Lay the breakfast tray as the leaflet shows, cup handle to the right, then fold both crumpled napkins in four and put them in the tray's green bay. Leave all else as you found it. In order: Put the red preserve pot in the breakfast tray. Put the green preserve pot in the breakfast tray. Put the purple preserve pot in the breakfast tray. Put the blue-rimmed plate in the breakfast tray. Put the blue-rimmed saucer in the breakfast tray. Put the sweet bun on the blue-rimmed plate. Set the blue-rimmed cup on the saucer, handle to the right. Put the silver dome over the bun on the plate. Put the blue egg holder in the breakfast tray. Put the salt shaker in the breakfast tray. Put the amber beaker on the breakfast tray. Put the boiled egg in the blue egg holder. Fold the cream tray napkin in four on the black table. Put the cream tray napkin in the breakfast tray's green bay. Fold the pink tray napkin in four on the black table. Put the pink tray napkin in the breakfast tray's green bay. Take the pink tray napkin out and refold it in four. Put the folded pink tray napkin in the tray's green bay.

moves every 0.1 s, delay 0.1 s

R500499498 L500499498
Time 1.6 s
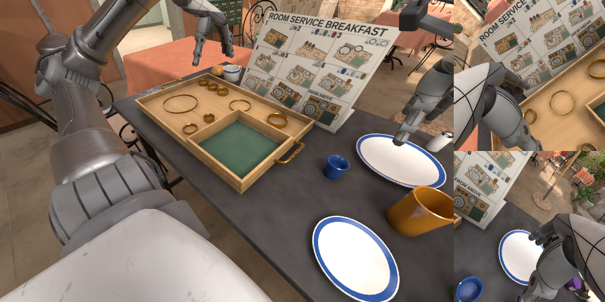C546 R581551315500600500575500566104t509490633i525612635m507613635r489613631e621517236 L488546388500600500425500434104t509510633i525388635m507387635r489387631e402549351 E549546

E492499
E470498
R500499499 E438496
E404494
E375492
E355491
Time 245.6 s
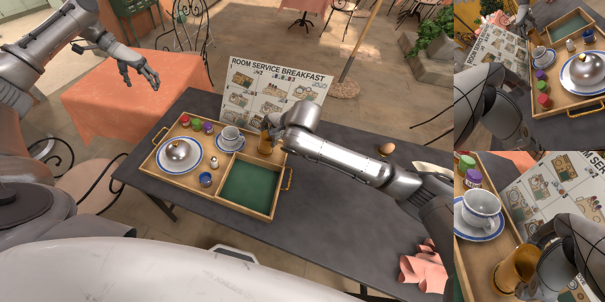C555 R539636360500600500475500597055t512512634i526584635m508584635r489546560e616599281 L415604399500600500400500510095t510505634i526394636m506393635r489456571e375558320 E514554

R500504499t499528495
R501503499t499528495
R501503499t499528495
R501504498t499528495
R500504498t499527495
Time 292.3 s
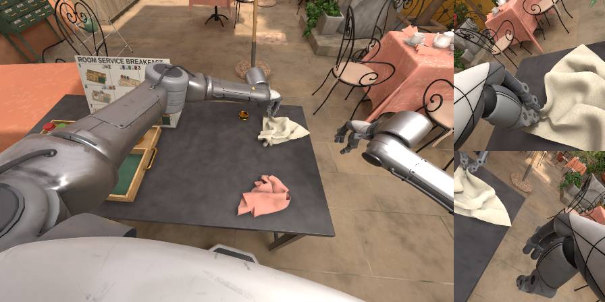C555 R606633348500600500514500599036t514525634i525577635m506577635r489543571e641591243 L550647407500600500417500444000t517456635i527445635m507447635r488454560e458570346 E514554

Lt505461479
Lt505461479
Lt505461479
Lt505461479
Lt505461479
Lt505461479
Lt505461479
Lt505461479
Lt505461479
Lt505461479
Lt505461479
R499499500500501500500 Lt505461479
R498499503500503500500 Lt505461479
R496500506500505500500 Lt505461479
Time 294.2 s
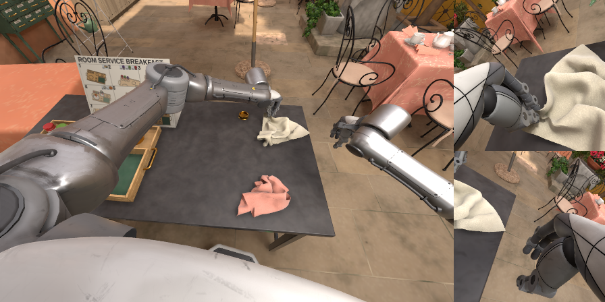C555 R602635360499600499539501592036t514525634i525577635m506577635r489543571e633597255 L550648407500600500417500444000t517456635i527445635m507447635r488454560e458570346 E514554

R489503527500518499500 Lt505461479
R490503527501518499500 Lt505461479
R490502527501518499500 Lt505461479
R489503527500518499500 Lt505461479
R489503527500518499500 Lt505461479
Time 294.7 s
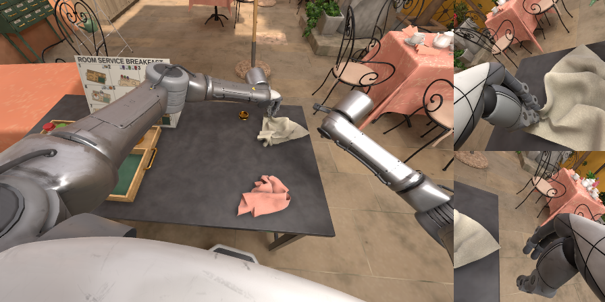C555 R598638374499600499566501575036t514525634i525577635m506577635r489543571e619602273 L550648406500600500417500444000t517456635i527445635m507447635r488454560e458570346 E514554

R490503525500518499500 Lt505461479
R491504522501518499500 Lt505461479
R491505519501517499500e472497527 Lt505461479
R491508517501514499500 Lt505461479
R489517515500509500500 Lt505461479
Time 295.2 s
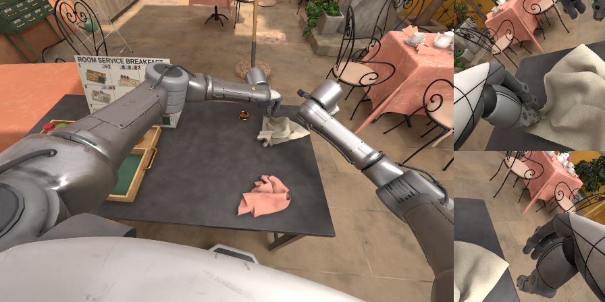C555 R594640384499600500583501555036t514525634i525577635m506577635r489543571e605602287 L550647406500600500417500444000t517456635i527445635m507447635r488454560e458570345 E514554

R487527513 Lt505461479
R489530508 Lt505461479
R493528502 Lt505461479
R496522499 Lt505461479
R499515498 Lt505461479
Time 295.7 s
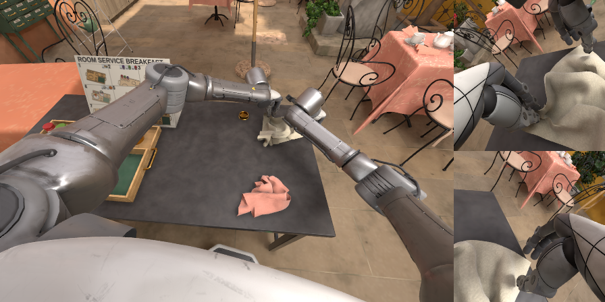C555 R589655388499600499585501552036t514525634i525577635m506577635r489543571e597606289 L550647406500600500417500444000t517456635i527445635m507447635r488454560e458570345 E514554

R499507499 Lt505461479
Lt505461479
Lt505461479
Lt505461479
Lt505461479
Lt505461479
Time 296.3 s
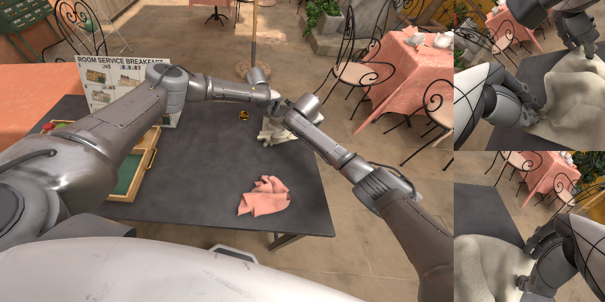C555 R589656388499600500585501552036t514525634i525577635m506577635r489543571e596607289 L550647406500600500417500444000t517456635i527445635m507447635r488454560e458570345 E514554

R500498499 Lt505461479
R501498498 Lt505461479
Lt505461479
Lt505461479
R499499499 Lt505461479
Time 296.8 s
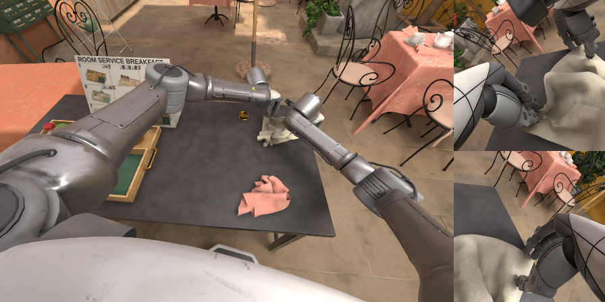C555 R590656388499600500585501552036t514525634i525577635m506577635r489543571e597607289 L550647406500600500417500444000t517456635i527445635m507447635r488454560e458570345 E514554

Lt505461479
Lt505461479
Lt505461479
Lt505461479
Lt505461479
R499501499 Lt505461479
R498503498 Lt505461479
Lt505461479
Lt505461479
R499500499 Lt505461479
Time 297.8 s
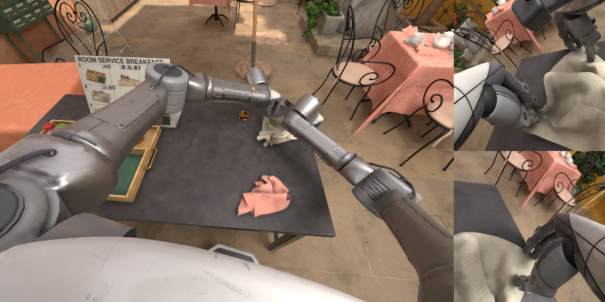C555 R589657388499600500585501552036t514525634i525577635m506577635r489543571e596607289 L550647406500600500417500444000t517456635i527445635m507447635r488454560e458570346 E514554

R499501499 Lt505461479
R499501499i500500501 Lt505461479
Rt500502500i500501501 Lt505461479
R499502499t500507499i500499500m500498500r500500498 Lt505461479
Rt501510498i500497499m500496499r500500497 Lt505461479
Rt500507499r500500497 Lt505461479
Rt500502500i500499500m500499500r500500497 Lt505461479
Rt499498501r500500497 Lt505461479
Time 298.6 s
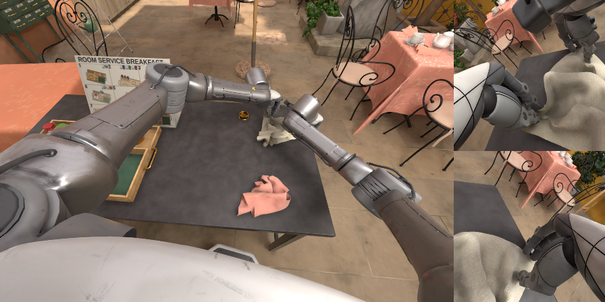C555 R589658388499600500585500552024t516533633i525575634m506573634r489544568e596607289 L550648406500600500417500444000t517456635i527445635m507447635r488454560e458570346 E514554

Rr500500497 Lt505461479
Rt499498501r500501498 Lt505461479
Rr500501500 Lt505461479
Rt499498501r500500502 Lt505461479
Rt500502499i500498500m500498500r500500503 Lt505461479
Rt501514496i500492499m500492498r500500501 Lt505461479
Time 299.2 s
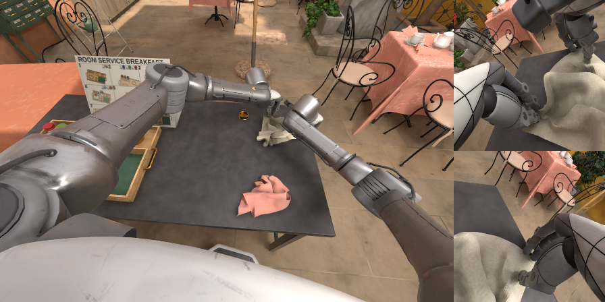C555 R589657388499600500585501552026t516532634i525575635m506574634r489544567e596607289 L550647406500600500417500444000t517456635i527445635m507447635r488454560e458570346 E514554

R500503498t503527490i499485497m500486496r500501498 Lt505461479
Rt503532486i498483495m500484494 Lt505461479
Rt502524489i498486496m499487495r500500497 Lt505461479
Rt500515493i499489497m499491497r500501497 Lt505461479
R500499499500500500500t496479508i501507503m501509506r500499506 Lt505461479
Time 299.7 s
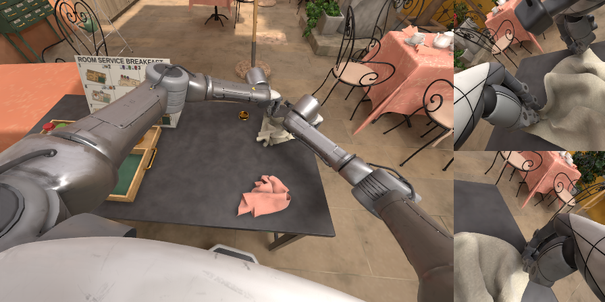C555 R589658388499600500585501553000t520556626i524564633m506555629r489545564e596608289 L550647406500600500417500444000t517456635i527445635m507447635r488454560e458570346 E514554

Rt496482508i501504503m501508507 Lt505461479
Rt497487507i501501502m501505505 Lt505461479
Rt500499502m500498501 Lt505461479
Rt501504501i501497501m500496501 Lt505461479
Rt501504500i500496500m500496500 Lt505461479
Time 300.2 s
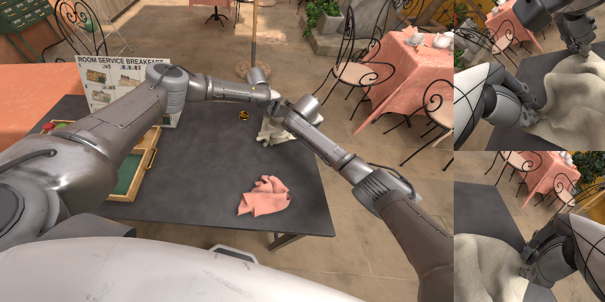C555 R590657388499600500585501552005t517541634i525564635m507561635r489544571e596607289 L550647406500600500417500444000t517456635i527445635m507447635r488454560e458570346 E514554

Rt501504500i500496500m500495500 Lt505461479
Rt501505500i500495500m500495500 Lt505461479
Rm500495500 Lt505461479
Rt501505500i500495500m500495500 Lt505461479
Rt501505500i500494500 Lt505461479
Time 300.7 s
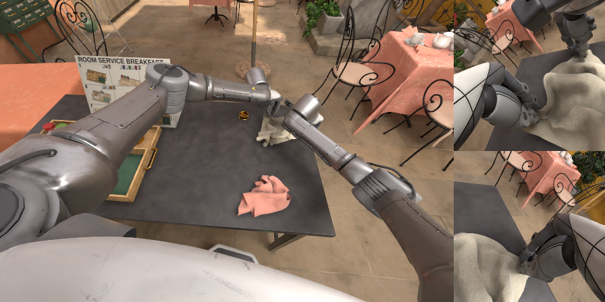C555 R590657388499600500585501553000t518545635i526557636m507554636r489544571e596607289 L550647406500600500417500444000t517456635i527445635m507447635r488454560e458570346 E514554

Ri500494499 Lt505461479
Rt501511496i499495498m500495497 Lt505461479
Rt503526489i496488495m499488493r500500498 Lt505461479
Rt505539480i494482492m497483489r500500497 Lt505461479
Rt505541478i494481491m498481488r500500497 Lt505461479
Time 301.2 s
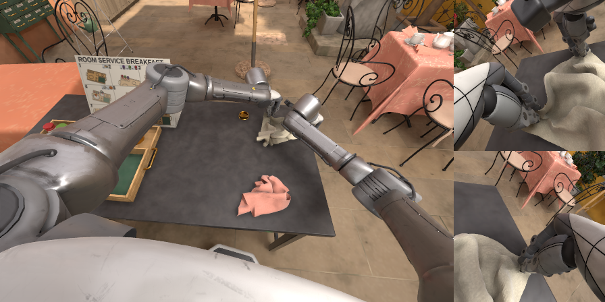C555 R590657388499600500585501553000t518549635i527555636m505548633r489544570e596607289 L550647406500600500417500444000t517456635i527445635m507447635r488454560e458570346 E514554

Rt505538479i493479490m499490493r500500497 Lt505461479
Rt504535480m499496498r500500497 Lt505461479
Rt504535480m500499500r500500497 Lt505461479
Rt504534480r500500497 Lt505461479
Rt504533480m500498498r500501497 Lt505461479
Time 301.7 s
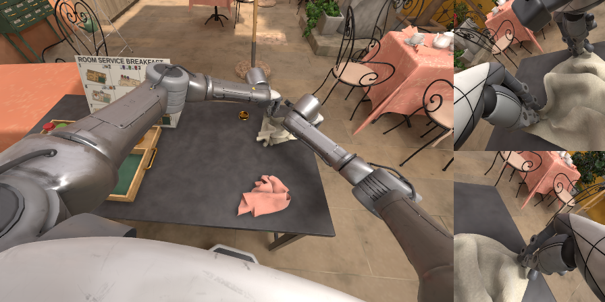C555 R590657388499600500585500552000t519555633i529557636m505537627r489544565e596607289 L550647407500600500417500444000t517456635i527445635m507447635r488454560e458570346 E514554

Rt504533481r500501497 Lt505461479
Rt504533481 Lt505461479
Rt504533481r500501498 Lt505461479
Rt504533481 Lt505461479
Rt504533481r499501499 Lt505461479
Rt504533481 Lt505461479
Rt504533481r500501499 Lt505461479
Rt504533481 Lt505461479
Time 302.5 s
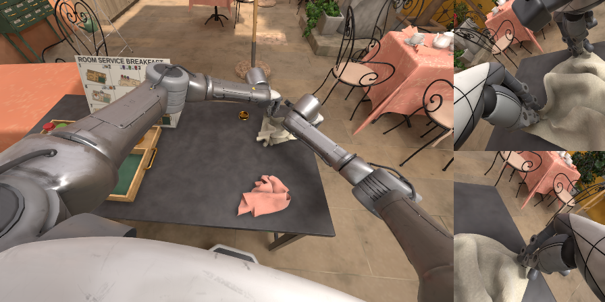C555 R590657388499600500585500552000t519555633i529557636m505537626r489547560e596607289 L550647407500600500417500444000t517456635i527445635m507447635r488454560e458570346 E514554

Rt504533481 Lt505461479
Rt504533481 Lt505461479
Rt504533481 Lt505461479
Rt504533481 Lt505461479
Rt504533481 Lt505461479
Rt504533481 Lt505461479
Rt504533481 Lt505461479
Rt504533481 Lt505461479
Rt504533481 Lt505461479
Rt504533481 Lt505461479
Rt504533481 Lt505461479
Rt504533481 Lt505461479
Rt504533481 Lt505461479
Rt504533481 Lt505461479
Rt504533481 Lt505461479
Rt504533481 Lt505461479
Rt504533481 Lt505461479
Rt504533480 Lt505461479
R498499498t504533480 Lt505461479
R498495498t504533481 Lt505461479
R497491498500500499500t504532481 Lt505461479
R495488497501500497500t504532481 Lt505461479
R495490496t504532481 Lt505461479
R497495497t504532481 Lt505461479
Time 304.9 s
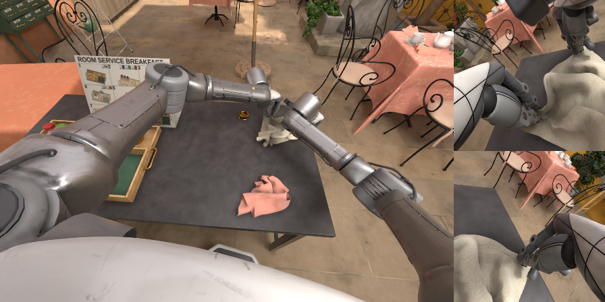C555 R588654387502600501585498553000t520556633i529558637m505537626r489547560e596607288 L550647406500600500417500444000t517456635i527445635m507447635r488454560e458570345 E514554

Rt498491502i496497499m502518509r500499501 Lt505461479
Rt498489501i497498499r500498505 Lt505461479
Rr500498507 Lt505461479
Rt499494500i500498500r500498507 Lt505461479
Rt498490501i501503501m501513504r500499505 Lt505461479
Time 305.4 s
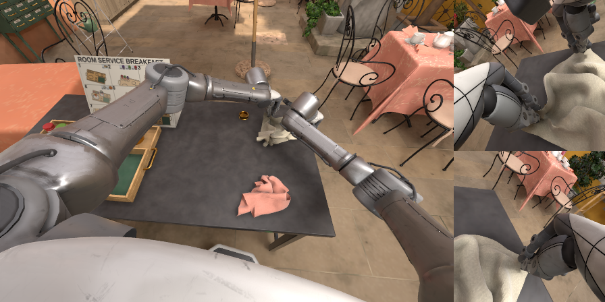C555 R588654387502600501585498552000t518549633i527558636m506548632r489545565e596607288 L550647406500600500417500444000t517456635i527445635m507447635r488454560e458570345 E514554

Rt497480501i502513501m501523504r500499504 Lt505461479
Rt495473501i501520500m501527504r500500503 Lt505461479
Rt496478500i499519500m499521501 Lt505461479
Ri499513499m499512500r500500501 Lt505461479
Rt499496500i498504499 Lt505461479
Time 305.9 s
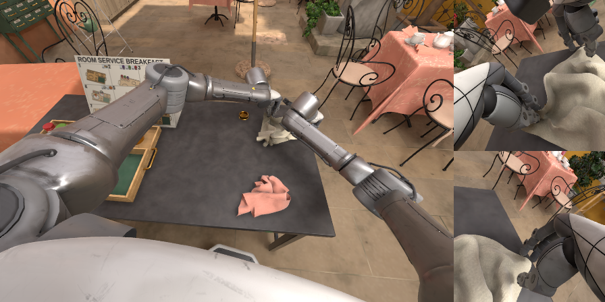C555 R588654387502600501585498553040t514522634i528579637m506578636r489544571e596607288 L550647406500600500417500444000t517456635i527445635m507447635r488454560e458570345 E514554

Lt505461479
Ri499500499 Lt505461479
Rt500501500i499500499 Lt505461479
Lt505461479
Rm501500500 Lt505461479
Lt505461479
Lt505461479
Lt505461479
R499499499 Lt505461479
R497502499 Lt505461479
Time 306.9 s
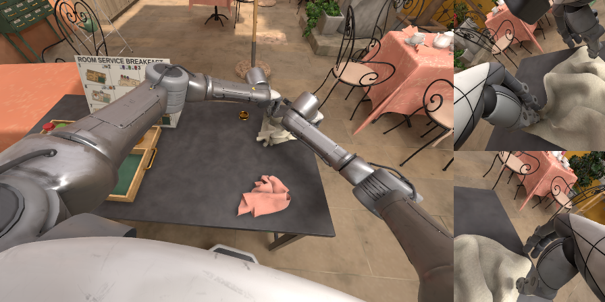C555 R588654387502600501585498552042t514521634i526580635m507580636r489543571e596607288 L550647406500600500417500444000t517456635i527445635m507447635r488454560e458570345 E514554

R495505499 Lt505461479
R495506498501499499500 Lt505461479
R495506498 Lt505461479
Lt505461479
R498501499 Lt505461479
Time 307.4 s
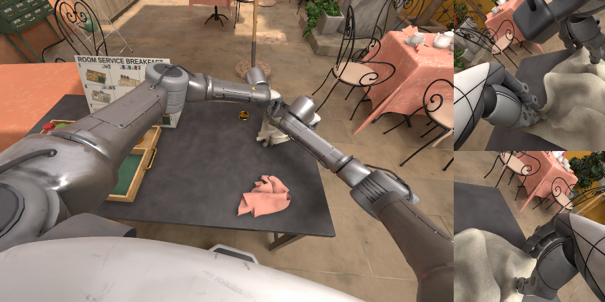C555 R586657387503600502585497553042t514521634i526580635m507580636r489543571e595609288 L550647406500600500417500444000t517456635i527445635m507447635r488454560e458570345 E514554

Lt505461479
Lt505461479
Lt505461479
Lt505461479
R500501499 Lt505461479
Lt505461479
R499502499 Lt505461479
Lt505461479
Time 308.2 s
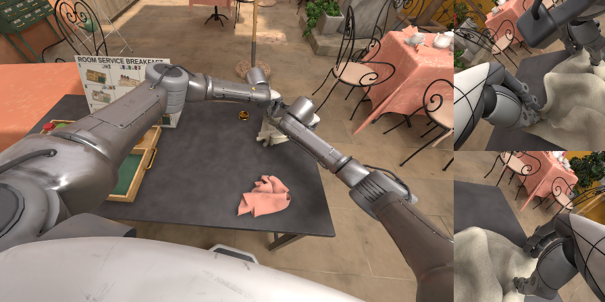C555 R586657387502600502585497553042t514522634i526580635m507580636r489543571e595609288 L550647406500600500417500444000t517456635i527445635m507447635r488454560e458570346 E514554

R499502499t500500501 Lt505461479
Rt500500501 Lt505461479
R500503499 Lt505461479
Lt505461479
Lt505461479
Lt505461479
Lt505461479
Lt505461479
Lt505461479
Lt505461479
Lt505461479
Lt505461479
Lt505461479
Lt505461479
Lt505461479
R499503499 Lt505461479
Lt505461479
Lt505461479
Rt500502500i500498500m500497500 Lt505461479
Rt501505500i500495500m500494500 Lt505461479
